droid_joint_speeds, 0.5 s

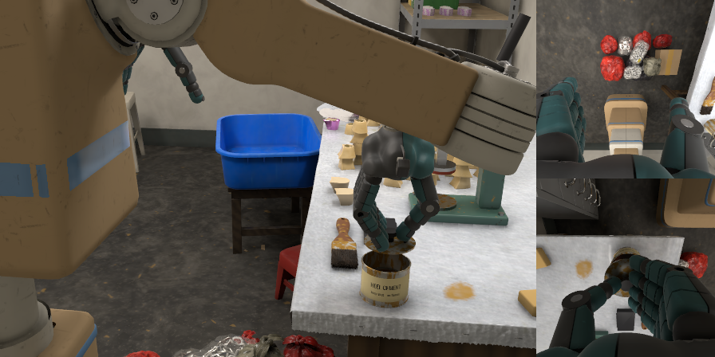R joints -5 70 109 -111 89 106, 363 -518 134, 0 0 -100, 0 100 0, 12, tips 0 -21 180, 43 17 183, 14 17 183, -14 17 183, -43 17 183. L joints 80 -3 36 13 -109 115, 678 -6 289, 0 0 -100, 0 -100 0, 156, tips 0 97 180, 43 -93 183, 14 -93 183, -14 -93 183, -43 -93 183. Torso joints 456. Camera -605 -434 582, 93 13 -35, 13 -99 0

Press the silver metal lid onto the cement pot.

[-0.05, 0.03, 0.06, 0.02, -0.05, 0.04, 1.00, 0.000, 0.000, 0.000, 0.000, 0.000, 0.000, 0.000, 0.000, 0.000, 0.000, 0.000, 0.000, 0.000, 0.000, 0.000, 0.00, 0.00, 0.00, 0.00, 0.00, 0.00, 0.00, 0.000, 0.000, 0.000, 0.000, 0.000, 0.000, 0.000, 0.000, 0.000, 0.000, 0.000, 0.000, 0.000, 0.000, 0.000, 0.000]
